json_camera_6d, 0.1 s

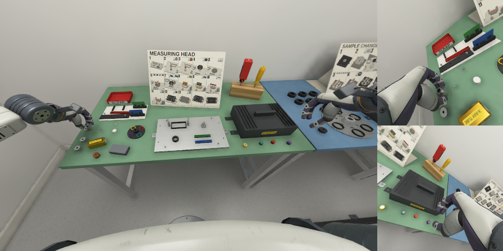R 426 -18 440, 0 65 76, 13 -75 65, 26, tips 15 26 124, 23 67 125, 6 67 125, -10 40 66, -21 39 60. L -473 1 590, 0 66 75, 18 74 -65, 23, tips 15 -27 124, 24 -64 125, 6 -65 125, -10 -42 56, -22 -41 51. Base. Head -5 49. Camera 510, 0 -66 -76
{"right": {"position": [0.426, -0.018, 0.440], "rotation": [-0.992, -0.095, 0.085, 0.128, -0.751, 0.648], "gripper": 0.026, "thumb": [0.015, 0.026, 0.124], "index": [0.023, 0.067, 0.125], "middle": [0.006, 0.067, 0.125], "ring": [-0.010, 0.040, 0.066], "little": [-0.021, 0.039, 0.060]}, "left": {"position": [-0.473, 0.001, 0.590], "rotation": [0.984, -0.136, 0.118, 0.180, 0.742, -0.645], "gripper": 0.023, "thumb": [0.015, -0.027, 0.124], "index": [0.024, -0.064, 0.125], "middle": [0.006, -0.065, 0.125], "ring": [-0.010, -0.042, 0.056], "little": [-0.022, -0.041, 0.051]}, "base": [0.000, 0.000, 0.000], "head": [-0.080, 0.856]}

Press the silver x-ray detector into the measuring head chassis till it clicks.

{"right": {"position": [0.426, -0.018, 0.440], "rotation": [-0.992, -0.096, 0.085, 0.128, -0.751, 0.648], "gripper": 0.026, "thumb": [0.015, 0.026, 0.124], "index": [0.024, 0.067, 0.125], "middle": [0.006, 0.067, 0.125], "ring": [-0.010, 0.040, 0.066], "little": [-0.021, 0.039, 0.060]}, "left": {"position": [-0.437, 0.003, 0.587], "rotation": [0.992, -0.094, 0.087, 0.128, 0.749, -0.650], "gripper": 0.008, "thumb": [0.016, -0.041, 0.121], "index": [0.023, -0.056, 0.123], "middle": [0.006, -0.057, 0.122], "ring": [-0.010, -0.042, 0.056], "little": [-0.021, -0.041, 0.051]}, "base": [0.000, 0.000, 0.000], "head": [-0.080, 0.856]}
